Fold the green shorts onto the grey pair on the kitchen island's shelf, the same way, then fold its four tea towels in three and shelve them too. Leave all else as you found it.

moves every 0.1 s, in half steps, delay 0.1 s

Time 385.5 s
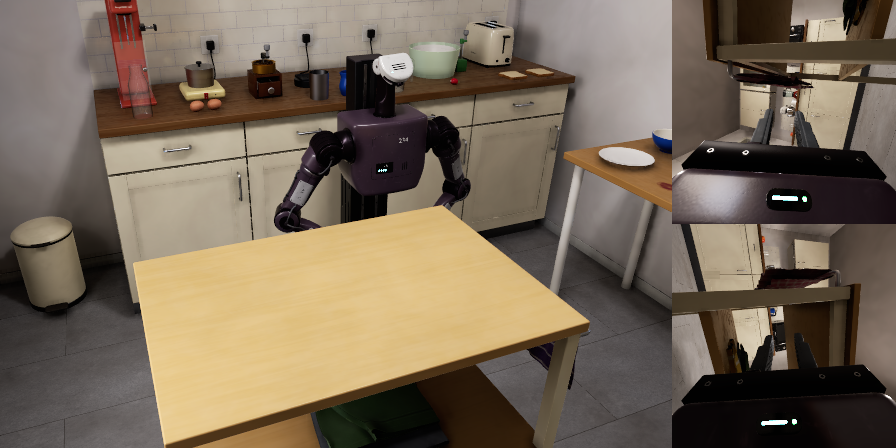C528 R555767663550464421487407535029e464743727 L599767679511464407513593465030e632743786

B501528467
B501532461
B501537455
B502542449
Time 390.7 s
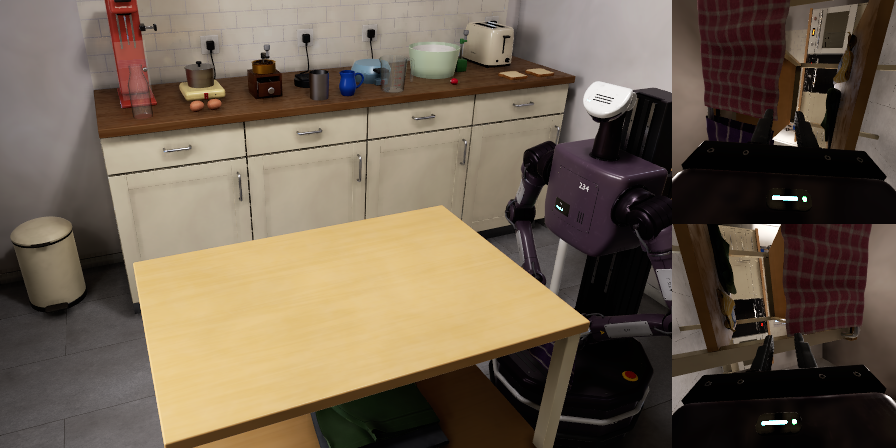C528 R616767639422464448534407513029e677743731 L633767594408464487465593487030e740743566

R493496497496498514503e508510482 L494494493494500513500e495508517
R487494494493498521500e514514467 L490494487491500520500e486514527
R483492495490498528500e514520452 L489492484488502528500e480518537
R481490494489498530500e510522443 L487490484487502529500e477520547
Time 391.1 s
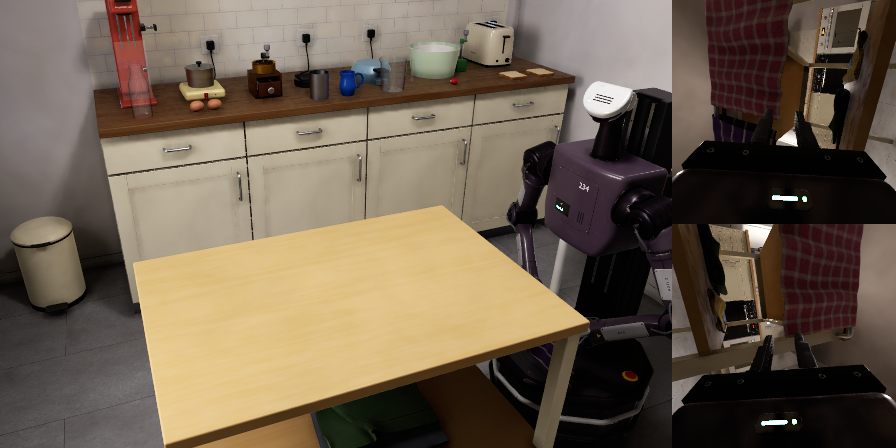C528 R614766638428452449546413518032e679747724 L631766592413452490454587482030e737746572

R482490492491498531500e508522436 L489490484487502529503e472520553
R484488491491496531500e511518430 L489488486487502529500e464518557
R486488492490496528500e509514430 L487486490488500528500e461516555
R482484490493498521500 L482482492492500518500e469510532
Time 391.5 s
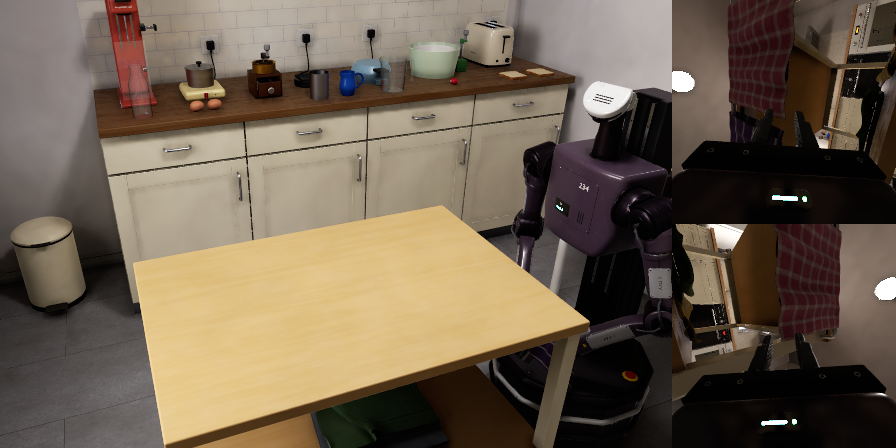C528 R609763636445431453566429526032e681751709 L628763589428431497434570474031e730750584

R478478486497500512500 L477478492496500509500e480504502
R477472483 L475474493e486502481
R479470482 L473470497499500502500
R485476485 L478474501
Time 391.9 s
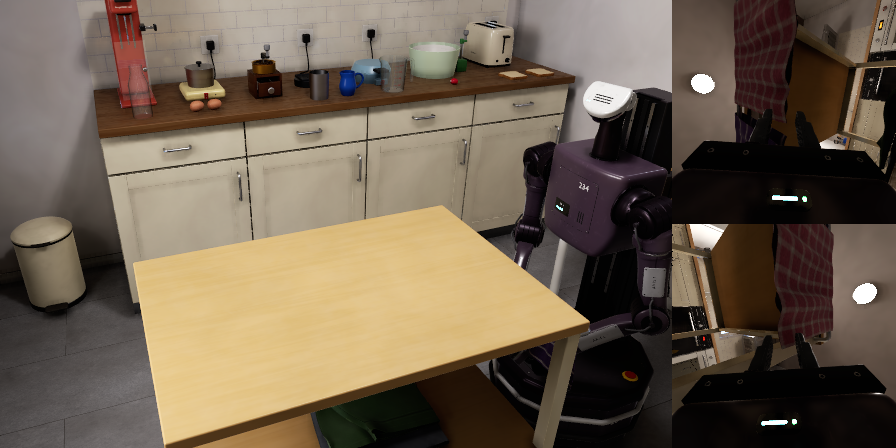C528 R604758632449428454570433527032e676751707 L622758587431428499431567473033e726751582

R490482489 L484482502
R493490495 L494490499
R498496499
hold
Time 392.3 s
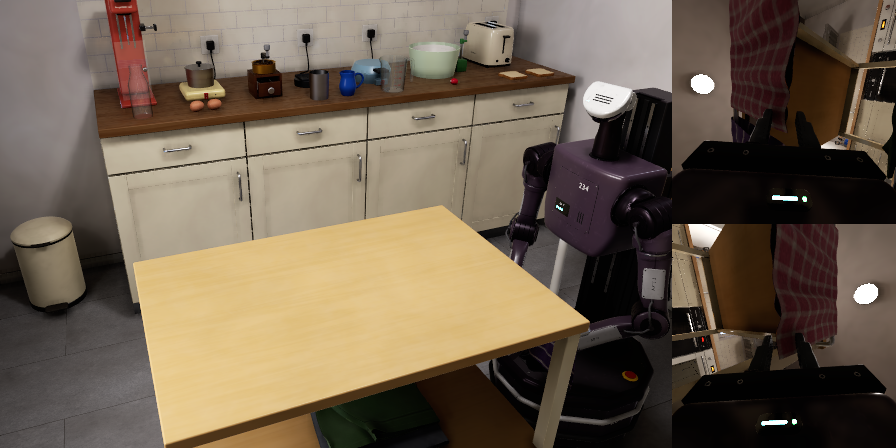C528 R603756631449428454569433527032e674751708 L620755587431428499431567473033e725751579

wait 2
R502498501500500500491 L500500500500500500490
R502498501500498500481 L502498501500500500480
R502498501
R502496501
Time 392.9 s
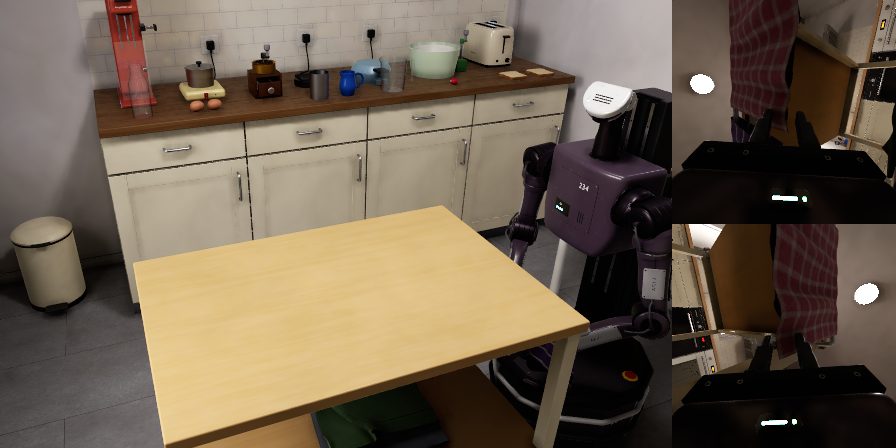C528 R603756631449428453569433527032e674751709 L620755587431428499431567473033e726751579

hold
hold
hold
hold
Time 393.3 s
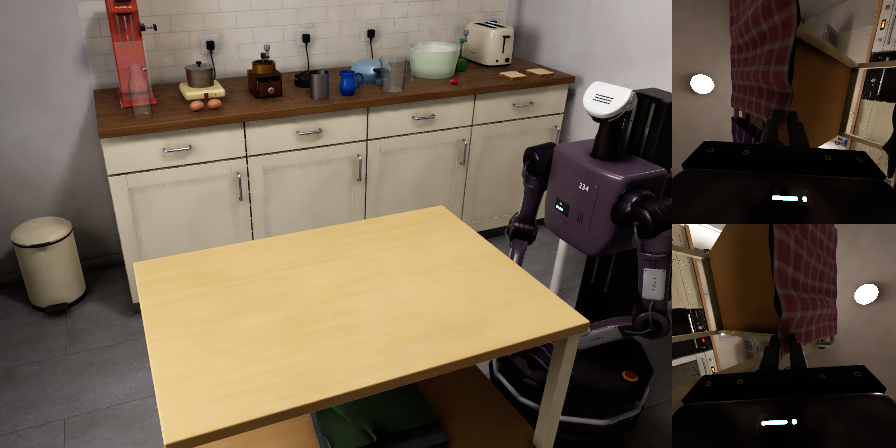C528 R603755631449428453569433528013e674751709 L620755587431428499431567473013e726751579

hold
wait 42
R500500500500500500494 L502498501500500500494
R502498501
hold
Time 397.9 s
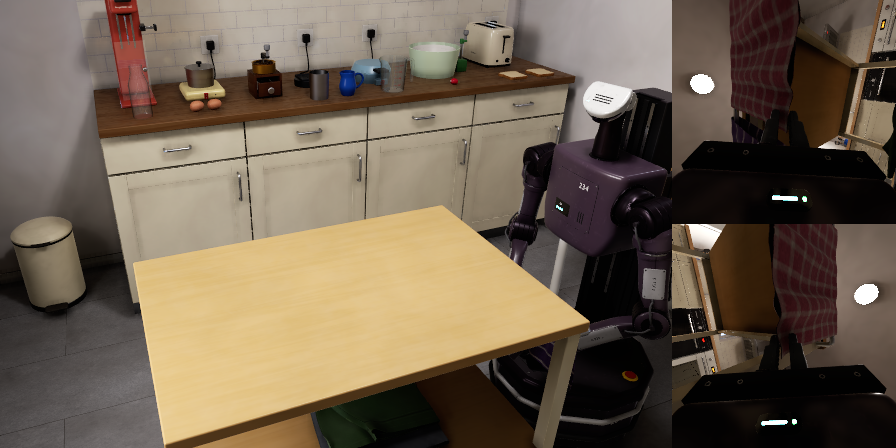C528 R603755631449428453569433528013e674751709 L620755587431428499431567473013e726750579

hold
hold
hold
R500498500500500500495 L502498501500500500495
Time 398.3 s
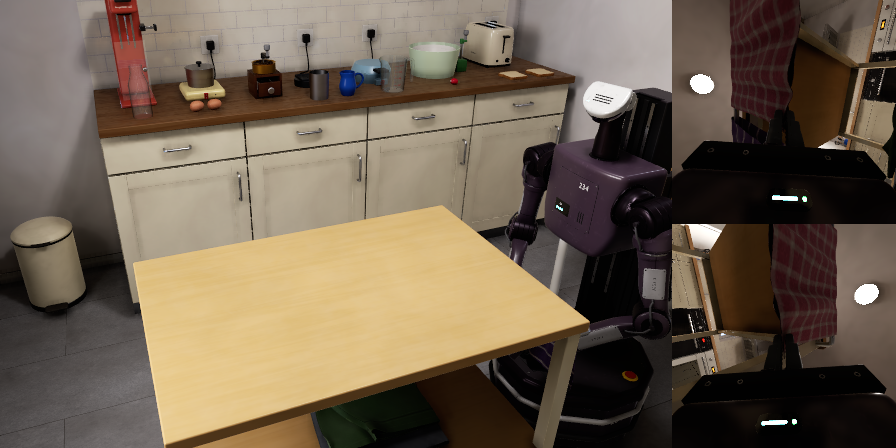C528 R603755631449428453569433528005e674751710 L620755587431428499431567473004e726750579

R502498501
hold
R502498501 L502496501
hold
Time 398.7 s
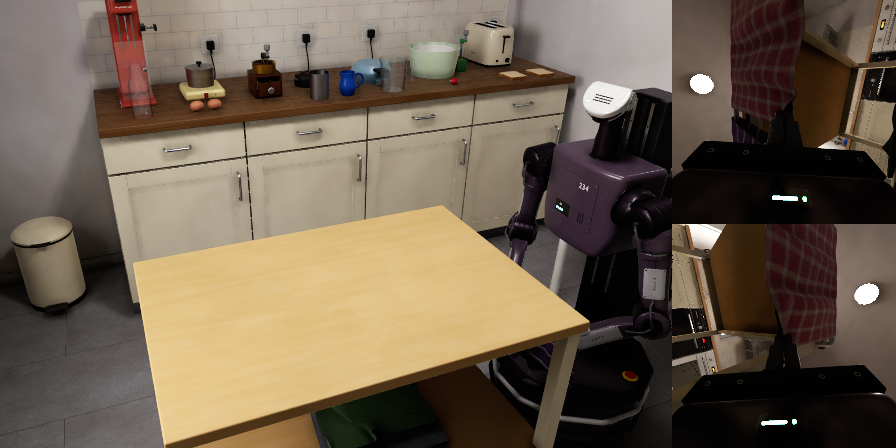C528 R603755631449428453569433528002e674751710 L620755587431428499431567473002e726750579

hold
hold
hold
R502498501
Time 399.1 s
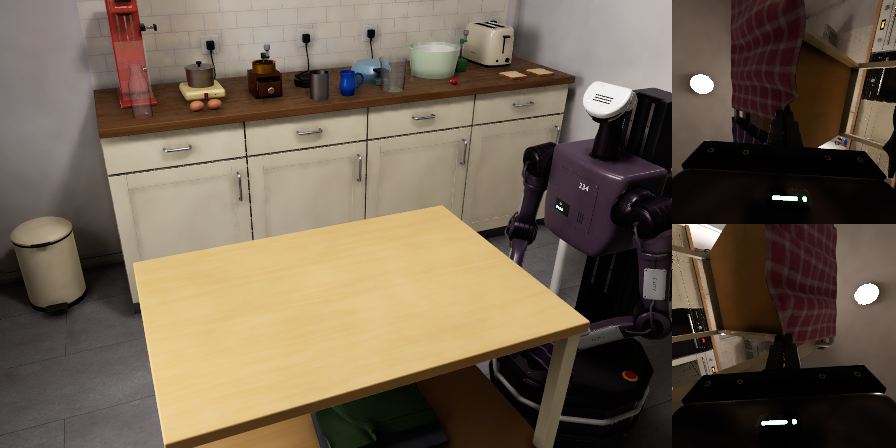C528 R603755631449428453569433528002e674751710 L620755587431428499431567473002e726750579

hold
hold
hold
R517490507498502499500 L517490507
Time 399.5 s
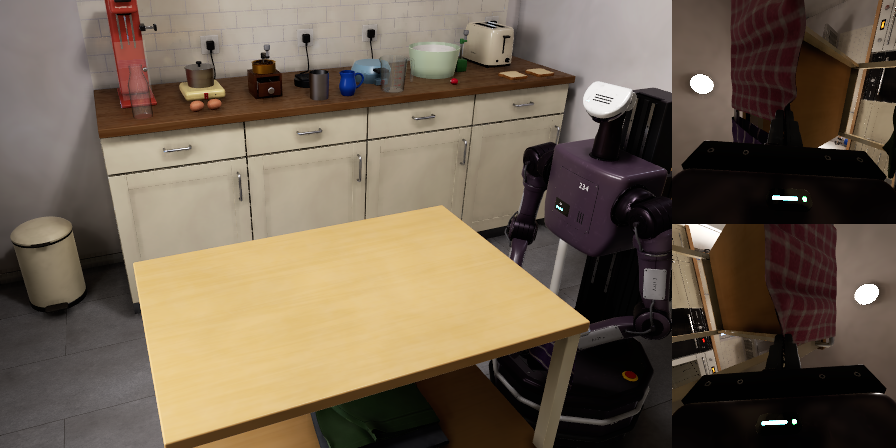C528 R603755631449428453569433528002e674751710 L620755587431428499431567473002e726750579

R533482514 L534482513
R539480517 L541482516
R535480515 L536482513
R522488510 L521488507
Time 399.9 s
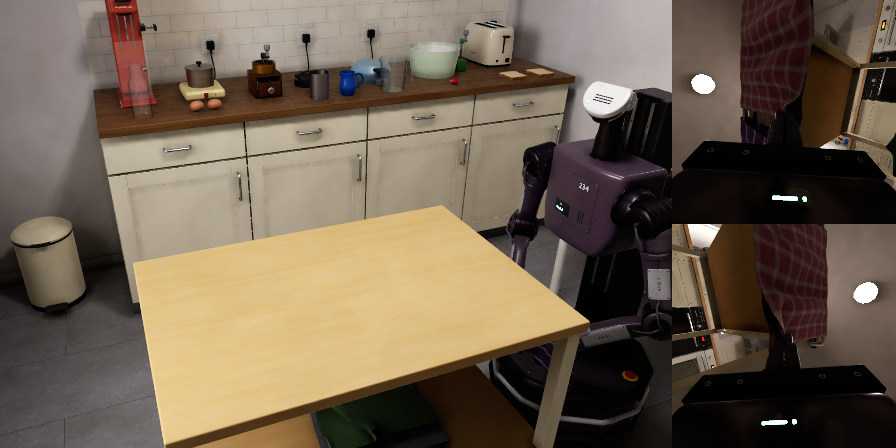C528 R610751634448428454569433527002e676749717 L628751590430428499431567473002e733748575

L507494503
hold
hold
hold
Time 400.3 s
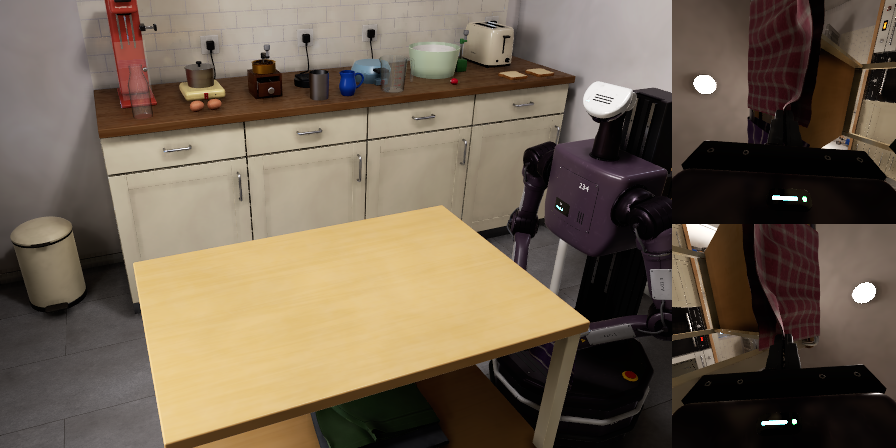C528 R611751634448428454569433527002e677749718 L629751591431428499431567473002e733748575

hold
hold
hold
R501496503502500494500 L503498499502500494500
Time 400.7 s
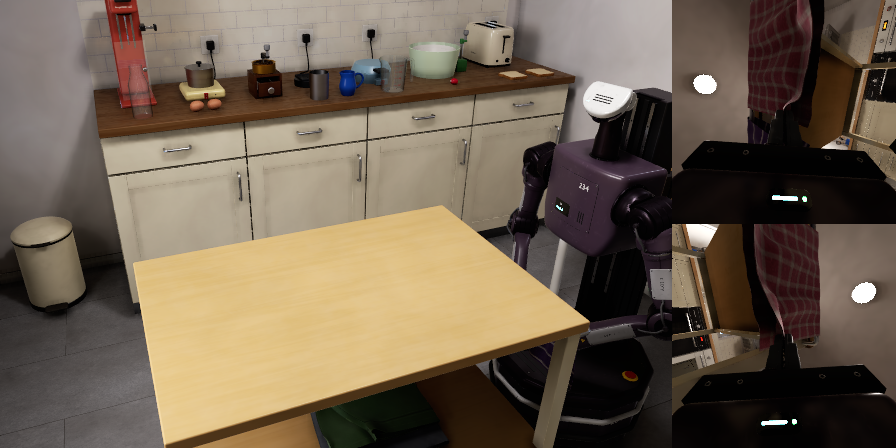C528 R611751634448428454569433527002e677749718 L629751591431428499431567473002e733748575

R503494503506502487500 L504496500505500489500
R507496505508502482500 L507494503508498482500
R508496506509500475500 L507494503511498474500
R508494506510500472500 L509496504510498472500
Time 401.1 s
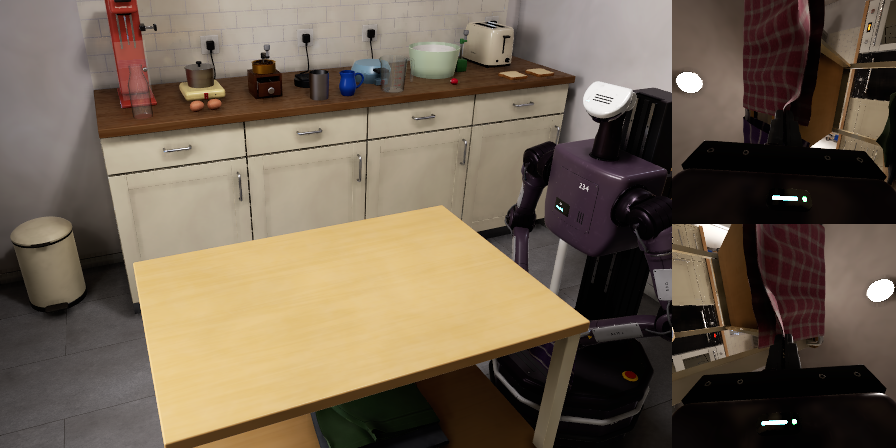C528 R612750635438438451559423523002e676745727 L630750591421439494441578477002e739744567

R508494506510502472500 L509496504510498472500
R508496506510502472500 L509494504512498472500
R508496506510500472500 L511494505512500472500
R510494507510502472500 L511496505512500472500
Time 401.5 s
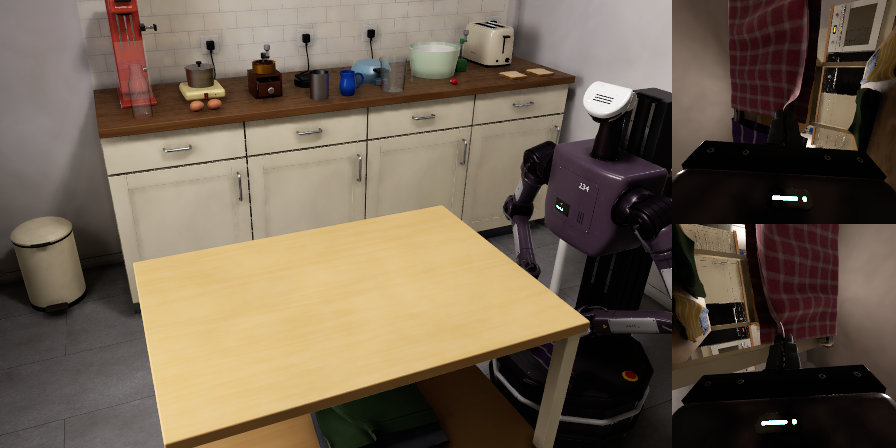C528 R614749636426457447541410516002e676740737 L631749592410458488460590484002e746738560

R510494507509502474500 L510496502511498474500
R508496506509500480500 L508496501509498480500
R505498504506500485500 L507498503506500485500
R504498502 L504498502503500493500
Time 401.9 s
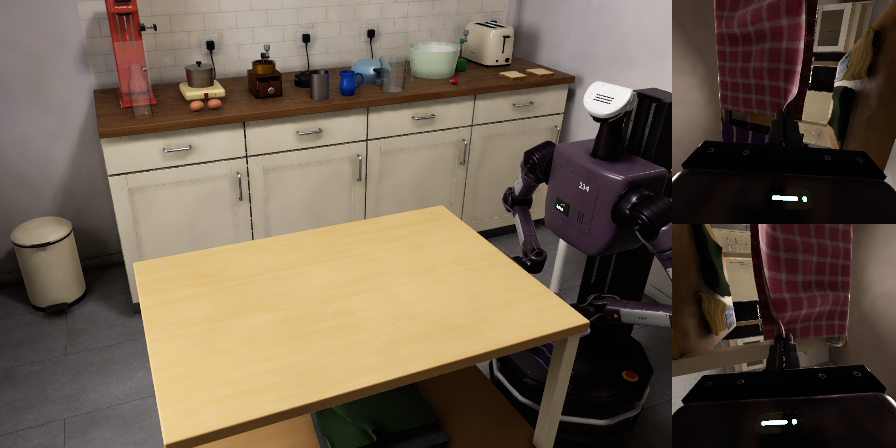C528 R615748637420473446526404509002e676735743 L633748592405473485475596490002e750734557

R502498501501500498500
hold
hold
hold
L502498501501500498500
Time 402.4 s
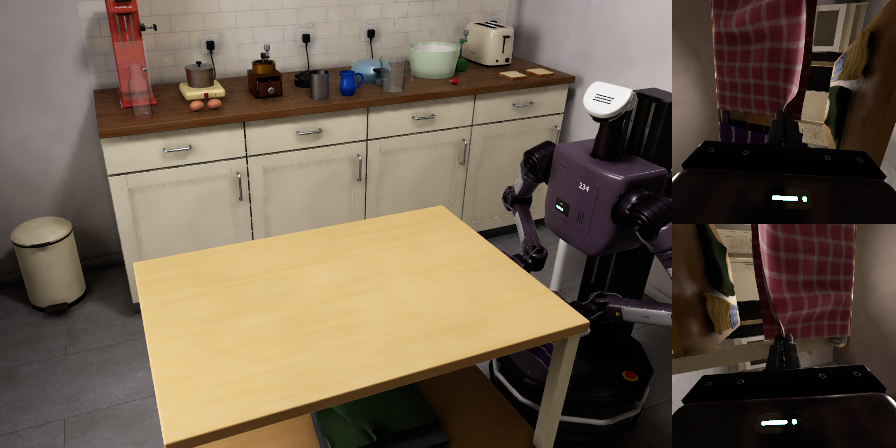C528 R615748638420474446525404509002e676735743 L633748592405474485476596490002e750734557

R500494500 L502494501
R502488501e498490499 L502490501e496490498
R502482501e498480499 L500484500e496482500
R500476500e499474497 L500476500e499476502
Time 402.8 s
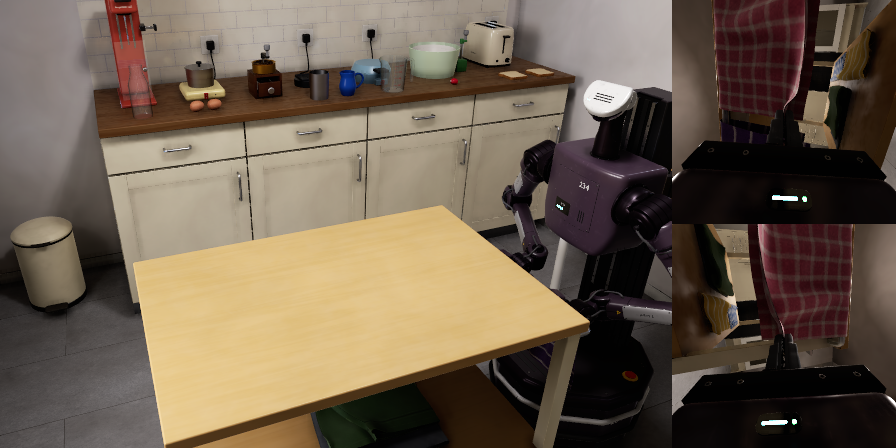C528 R615745638420474446525404509002e676733743 L633746592404475485476597490002e749732556

R500470500e501472498 L502470501e499472502
R502464501e500466500 L502464501e500466500
R502460501e500462500 L500458500e500462500
R502454501e499458502 L500452500e501460498
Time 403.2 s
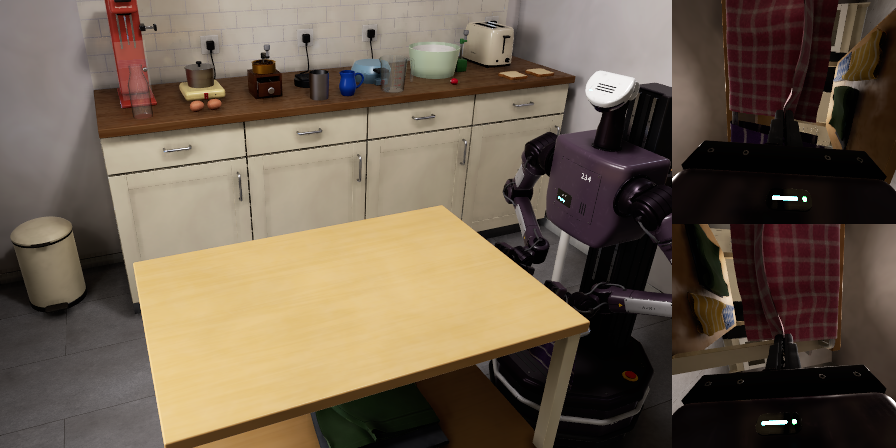C528 R615736638420474446525404509002e676725744 L633737592404475485476597490002e750724556

R502450501e498458504 L502450501e499458497
R502456501e500460500 L502456501e500460500
R500460500e500462500 L502460501e499462502
R500460500e500462500 L502460501e499462502
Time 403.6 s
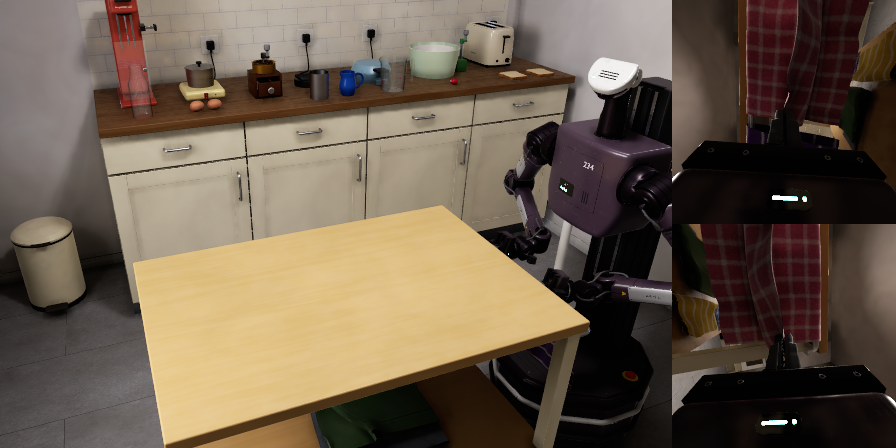C528 R615728638420474446525404509002e676716744 L633728592404475485476597490002e750715556

R502460501e500460500 L500460500e500462500
R502462501e500462500 L500464500e499462502
R502460501e500462500 L502462501e499462502
R500462500e500462500 L502460501e500462500
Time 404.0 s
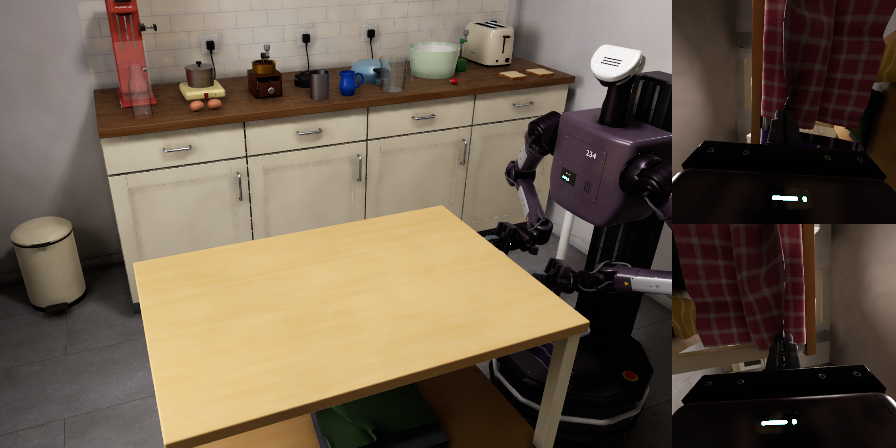C528 R615719638420474446525404509002e675708744 L633720592404475485476597490002e750707556

R502464501e501462498 L502462501e499462502
R502460501e500460500 L502460501e500460500
R502458501e500460500 L502460501e498460499
R500460500e500460500 L502462501e499462502
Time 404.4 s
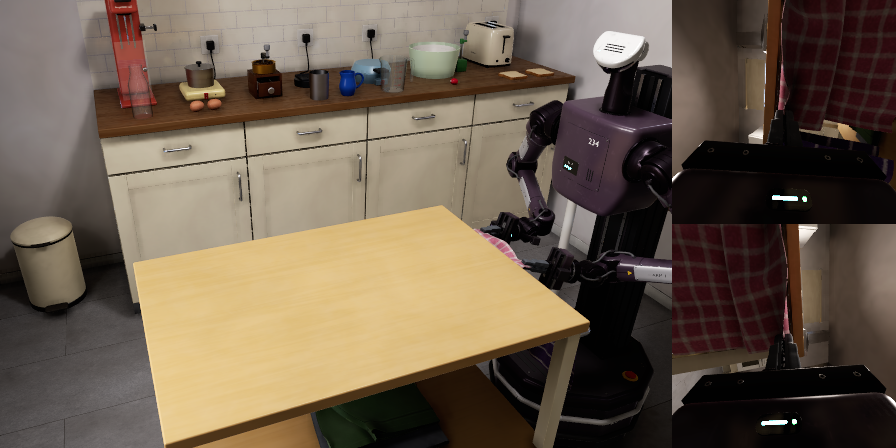C528 R615710638420474446525404509002e675699744 L633711592404475485476597490002e750698556

R500458500e500460500 L500458500e500460500
R502458501e500460500 L500458500e500460500
R502460501e500460500 L502460501e500460500
R502462501e500460500 L502460501e499460502
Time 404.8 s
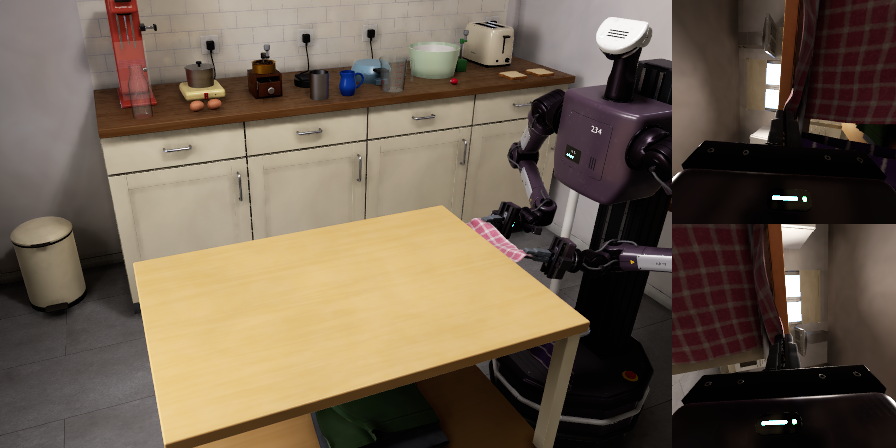C528 R615702638420474446525404509002e675690744 L633702592404475485476597490002e750689556

R502458501e500460500 L502456501e500460500
R502460501e500462500 L502460501e500462500
R502462501e500462500 L502464501e499462502
R502462501e501462498 L502462501e499462502
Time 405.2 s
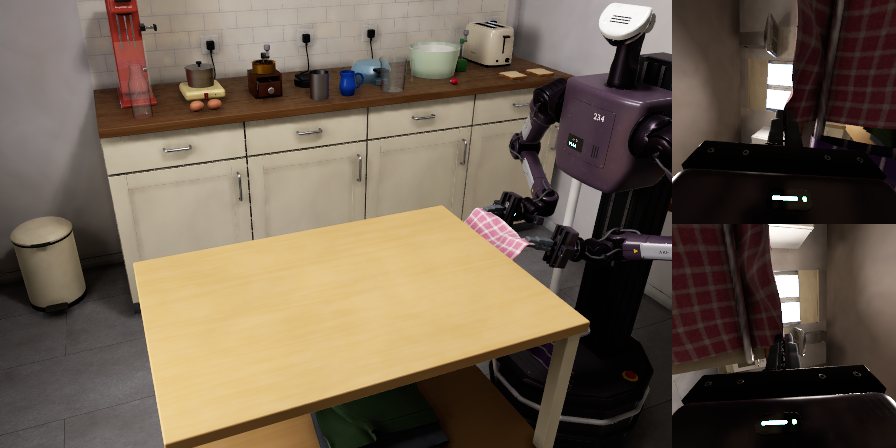C528 R615693638420474446525404509002e675681744 L633693592404475485476597490002e750680556

R502460501e501462498 L500460500e500462500
R502462501e500462500 L502462501e500462500
R500458500e498460499 L502458501e500460500
R500458500e500460500 L502458501e500460500
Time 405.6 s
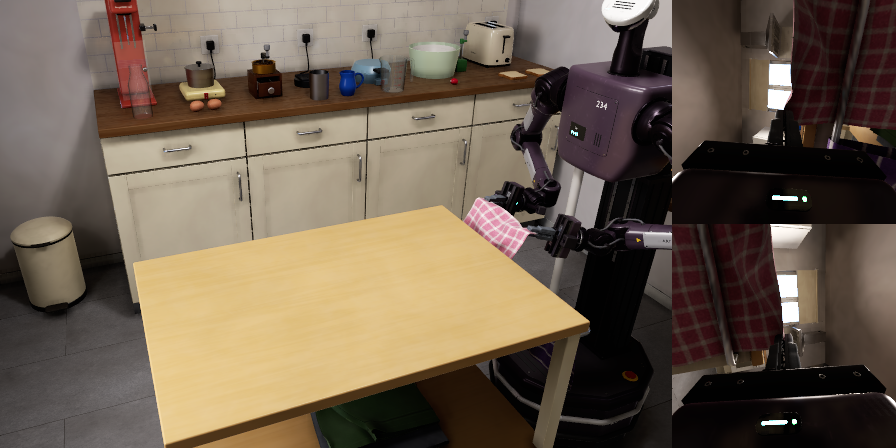C528 R615684638420474446525404509002e675673744 L633685592404475485476597490002e750672556

R502462501e501462498 L502462501e500462500
R502460501e500462500 L502460501e500462500
R502460501e500462500 L502460501e500462500
R502460501e500462500 L503460499e500462500
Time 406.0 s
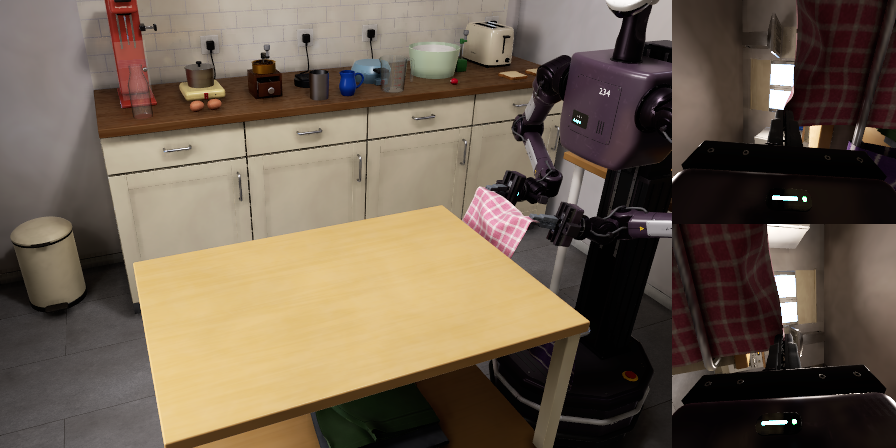C528 R615675638420474446525404509002e675664744 L633675592404475485476597490002e750663556

R502462501e501462498 L502464501e499462502
R502460501e500460500 L500460500e499460502
R502460501e500460500 L502458501e500460500
R502460501e500462500 L502458501e498460499
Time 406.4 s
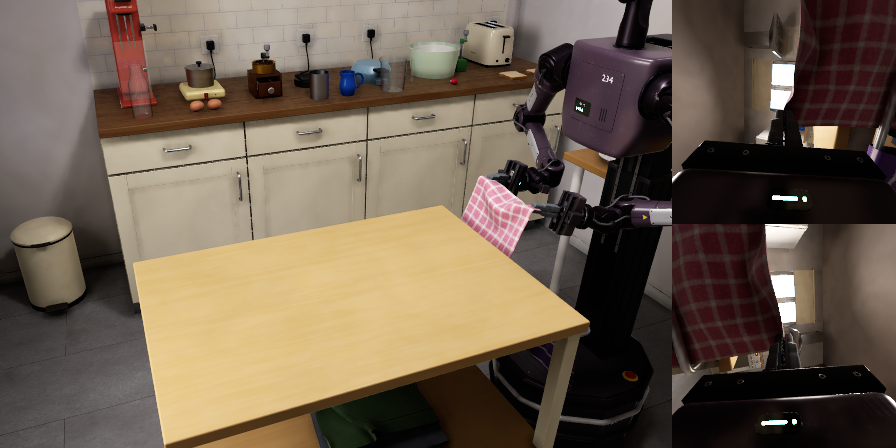C528 R615666638420474446525404509002e675655744 L633666592404475485476597490002e750654556

R502460501e500460500 L502460501e500462500
R502460501e500462500 L502462501e499462502
R502460501e500462500 L502462501e499462502
R502460501e500462500 L502460501e500462500
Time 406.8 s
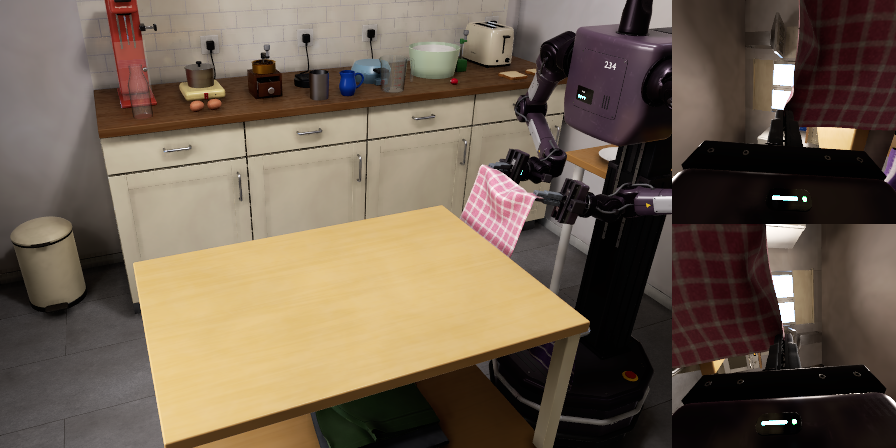C528 R615658638420474446525404509002e675647744 L633659592404475485476597490002e750646556

R502462501e500462500 L502460501e500462500
R502464501e501462498 L502464501e499462502
R502468501e502464496 L502470501e498464504
R502474501e502468496 L502474501e498468504
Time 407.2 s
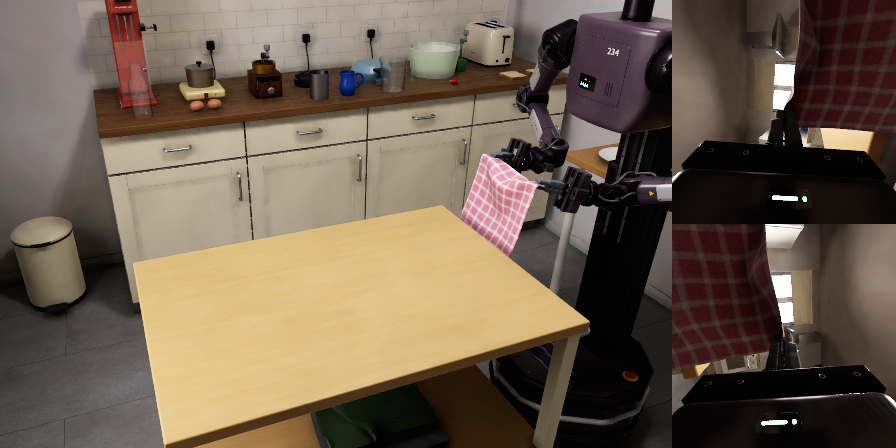C528 R615651638420474446525404509002e676638744 L633651592404475485476597490002e750637556

R502482501e502478496 L502480501e499478502
R502488501e501488498 L502488501e499488502
hold
hold
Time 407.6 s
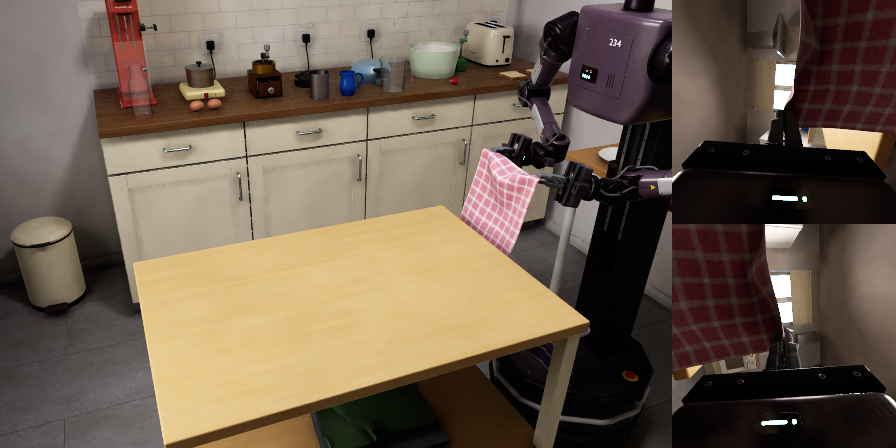C528 R615648638420474446525404509002e676635743 L633649592404475485476597490002e749634556

hold
L502496501
hold
hold
hold
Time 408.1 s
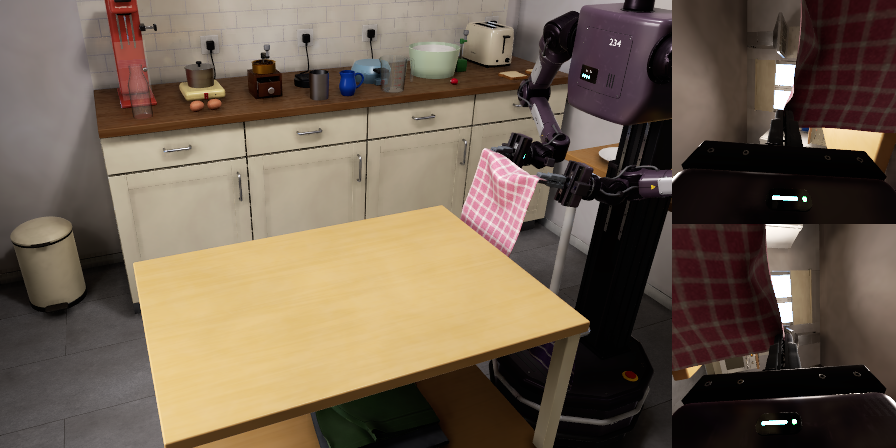C528 R615648638420474446525404509002e676635743 L633648592404475485476597490002e749634556

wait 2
B506500501
B519500502
R496500498 B533501503
B542502504
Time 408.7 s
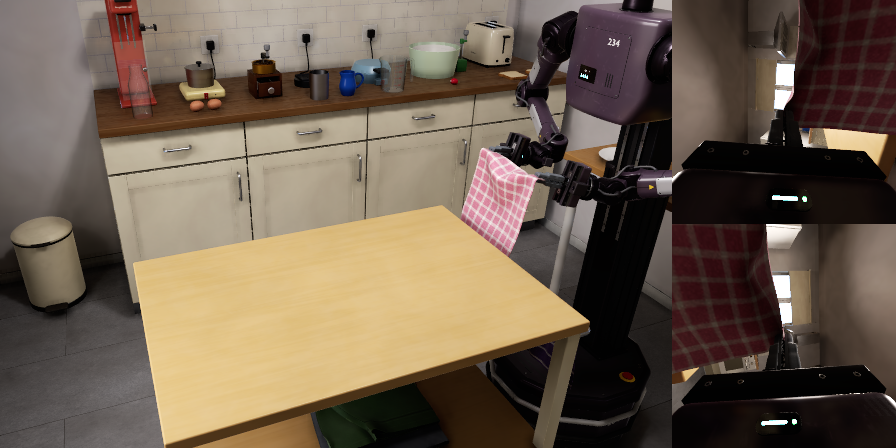C528 R610647635420474445525404509002e668635740 L628648590405474485476597490002e743634554

B546502505
B543501504
B534501503
L509496504 B520501502
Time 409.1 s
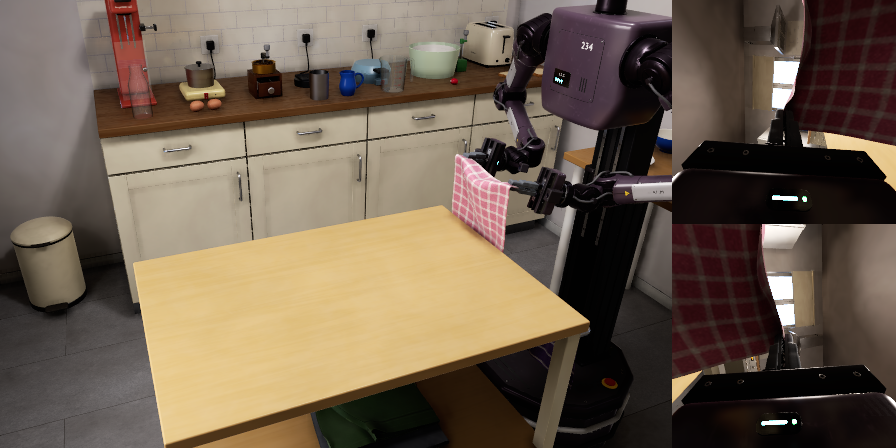C528 R590648625421475444524403509002e650635733 L609649580405475483477597490002e727634547

hold
hold
hold
hold
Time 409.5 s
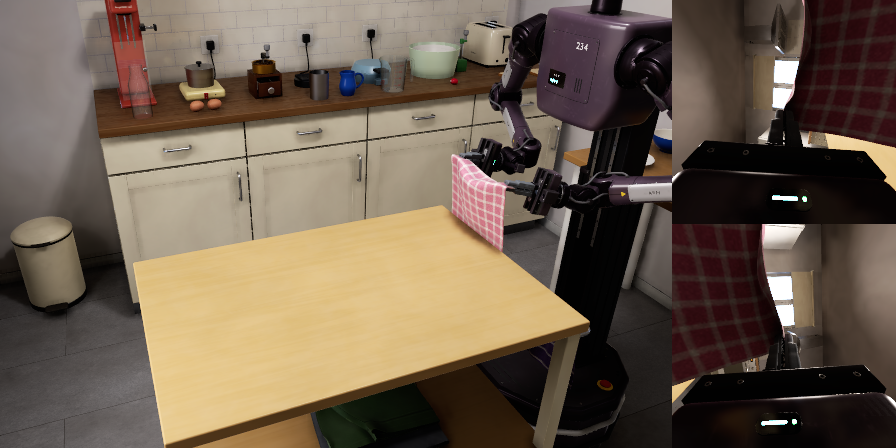C528 R591648625421474444525404510002e649635732 L610648581405475483476597490002e726634546

hold
hold
hold
hold
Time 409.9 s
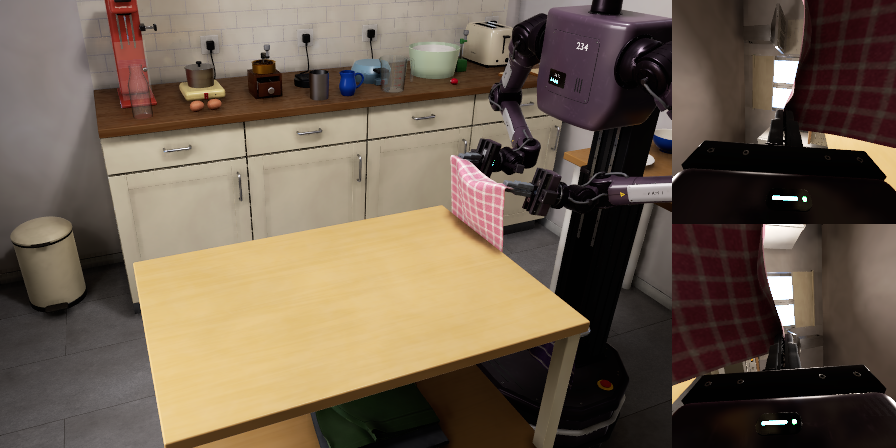C528 R590648625421474444525404510002e649635732 L609648580405475483476597490002e726634546

hold
hold
R492498499502500494500 L493498497503500493500
R482498496506500485500 L481498494506502485500
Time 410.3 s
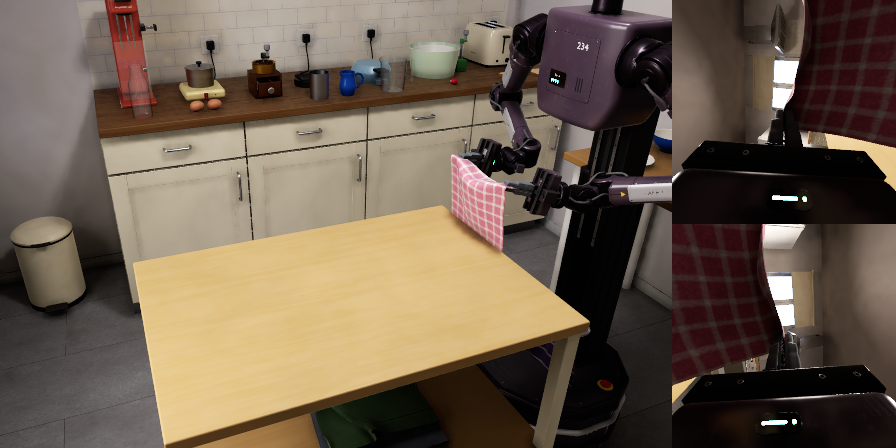C528 R589648625421476444523403509002e648635732 L608648580404477483478597491002e726634546

R473496492508500477500 L472496490509502480500
R466494492510500472500 L466494487509502474500
R465494491513498471500 L466492487511502470500
R466494492513498471500 L465494489514502469500
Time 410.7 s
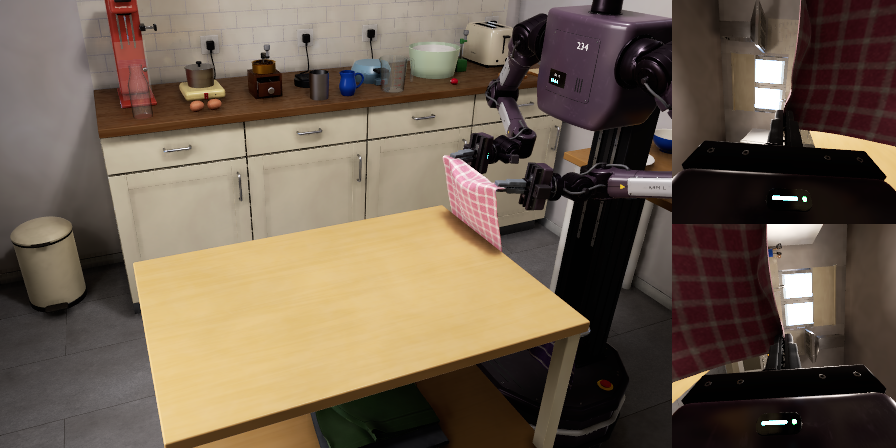C528 R582647623418496443504400501002e644633735 L601647577401497483497600499002e724632542

R467494490512500468500 L464494488514504469500
R466494492512500468500 L465494489513504471500
R468494493511498470500 L468492488511502470500
R471494492511498470500 L472492490512502468500
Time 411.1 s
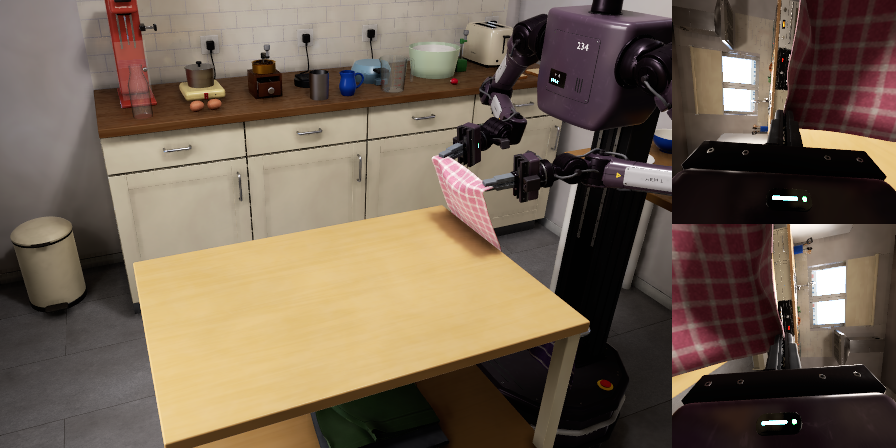C528 R574646621420520443480402493002e639632735 L593646574403521486520598508002e719632538

R476492494512498468500 L476492494514504469500
R483492495512498468500 L481492494513504471500
R487494494511498470500 L485494495513502471500
R489494495511498470500e453476508 L488494497513502471500e468480464
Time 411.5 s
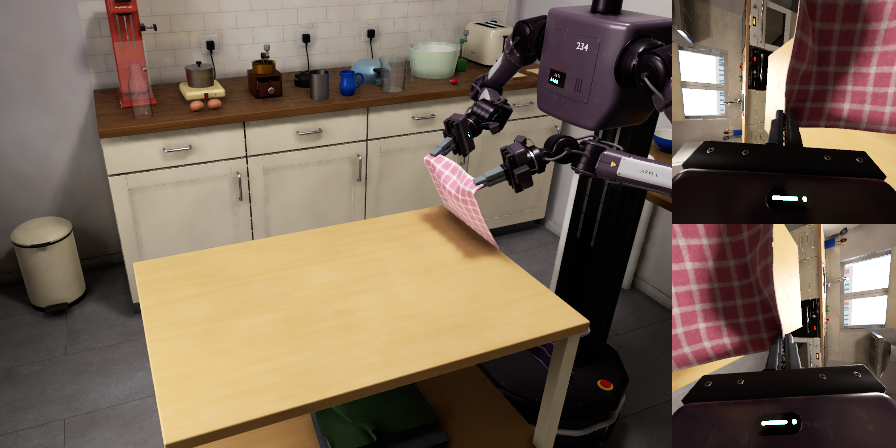C528 R570645619429543445458411484002e630630735 L588645573410543492542589517002e712631532

R493494497509498475500e466484503 L494494499510502476500e475488476
R497496501508498482500e489504491 L498496499508502482500
R501496498506498485500 L498496504506502485500e480530526
R503496499506498485500e506546450 L501496503506502485500e467544540
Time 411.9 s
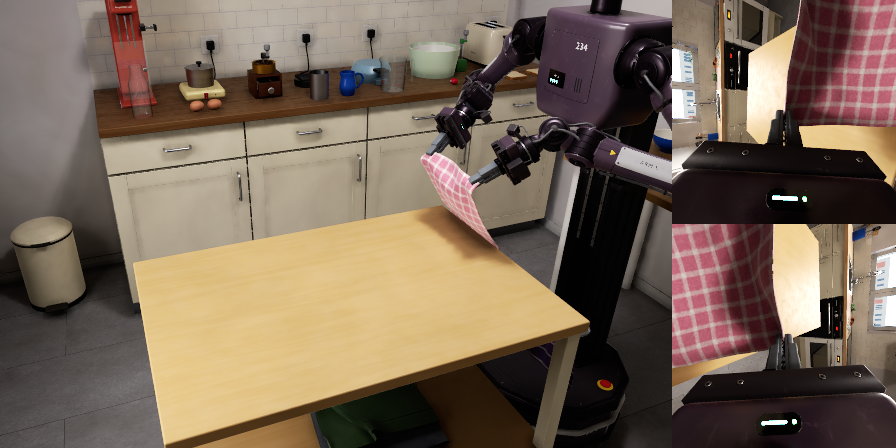C528 R568643618437557447445420478002e627630733 L586643573418557496555580522002e708632532

R501498498505500485500e503558427 L500498500506502485500e452558560
R498500499505500485500e502564405 L499500497506500485500e434564576
R502498496505496485500e468540412 L495498507506502485500e414536541
R503496493505496485500e413484455 L495496511506506485500e401478461
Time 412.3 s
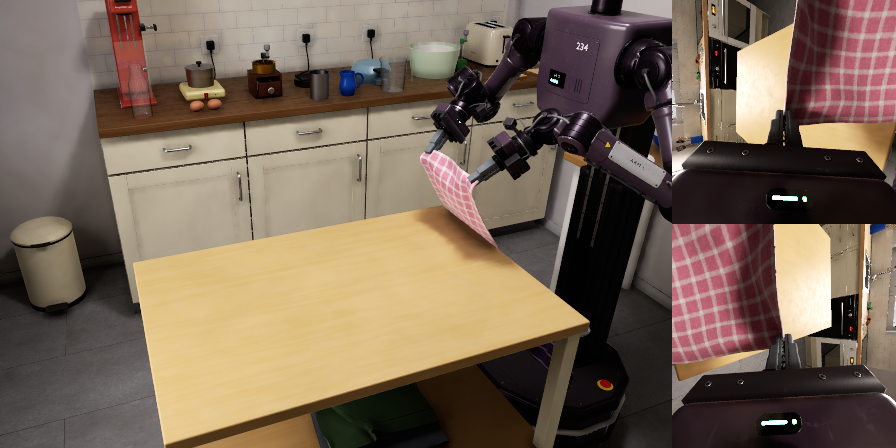C528 R567642618444565448437426476002e625640717 L585642573424565500563574525002e695642542

R499498497506498485500e374436493 L499498502505504483500e403428403
R497498501509498484500e366398516 L500498496506500481500e414394386
R497498507509500480500e385386520 L501498492507500479500e430384404
R496494509509500480500e415402509 L503494493507500479500e446402435
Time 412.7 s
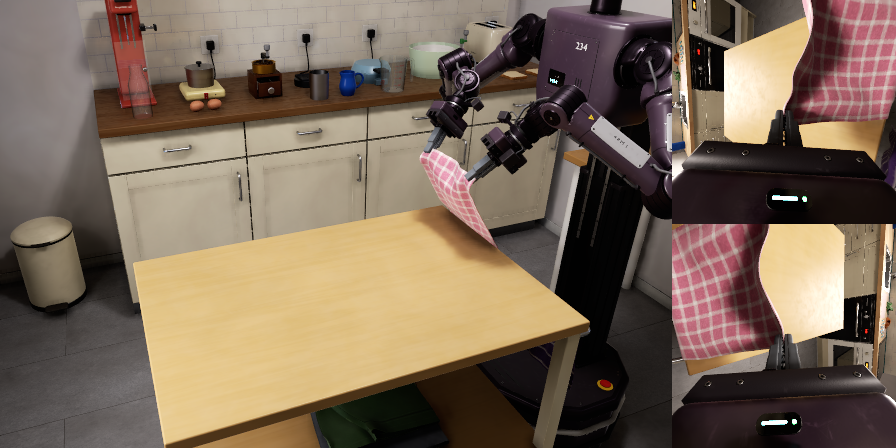C528 R566641617452573451430435472002e599621719 L584641571432573503571565527002e677622521

R492480503508500482500e433412495 L498480495508500482500e448410453
R484462497507500483500e434400486 L486462492507500483500e446400463
R476450494507500483500e443392486 L477450488507500483500e447394471
R473444492505500483500e455396483 L475446487505500483500e453396482
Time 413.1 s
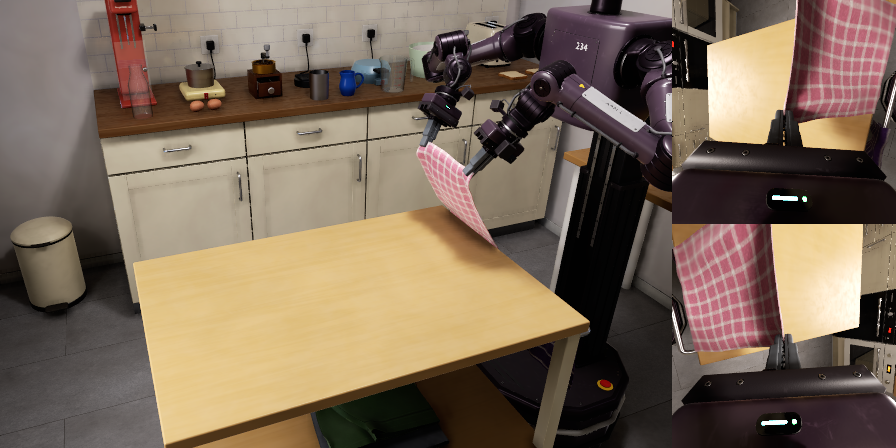C528 R562634617461581456422446469002e585600717 L581634569441581507578554531002e666600512

R475442491505500483500e467406481 L476442490505500483500e461404490
R477440492507500483500e475412478 L478440490507500483500e469410495
R476440494506500485500e481416474 L479440489506500485500e475418502
R475440491506500487500 L477440488504500486500
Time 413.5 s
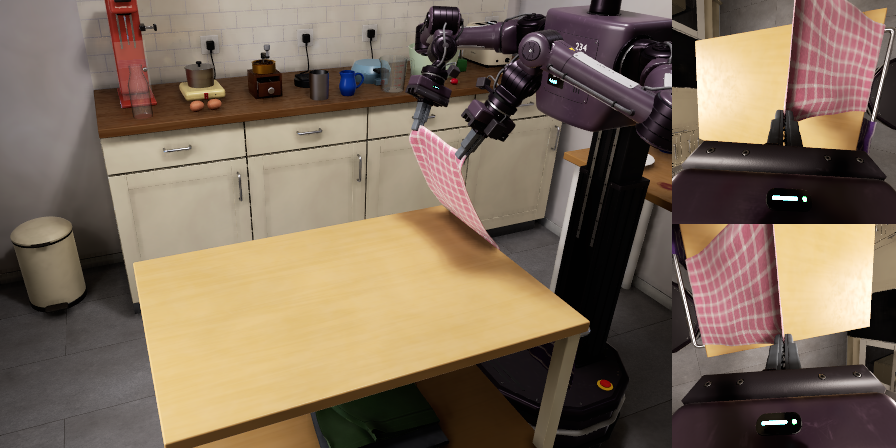C528 R556622615472587460416458467002e579580713 L575622567452587511584542533002e659580511

R472442490504500491500e493430477 L474442489502500490500e477428512
R469444491e497428481 L471444487e485428515
R467444490501500503500e501436483 L469444486497500501500e489436515
R468444488500502504500e504440480 L469444486497500503500e491440516
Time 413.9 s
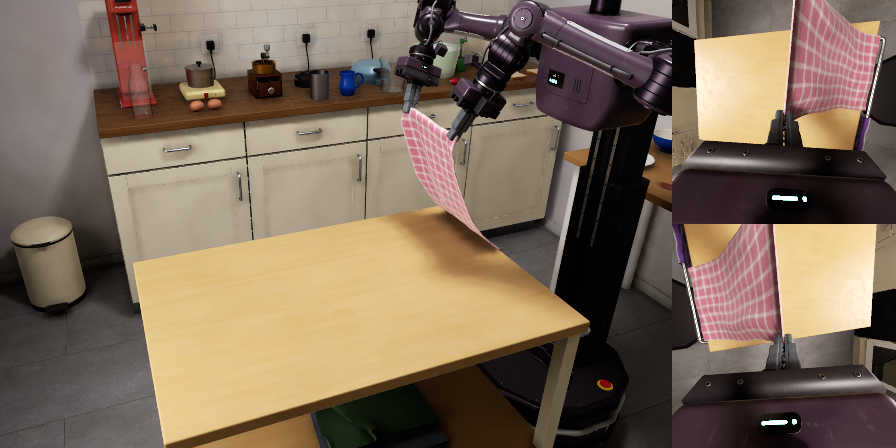C528 R549610612475589461414462466002e579565709 L568610564456589512586538534002e656565514

R467444490500502504500e507440479 L468444484497498503500e491440520
R465444489502500505500e510440478 L468444484497498503500e490440524
R464446488502500505500e511442474 L465446485495498502500e491442526
R462448488500502504500e513444471 L464448482494498504500e489444530
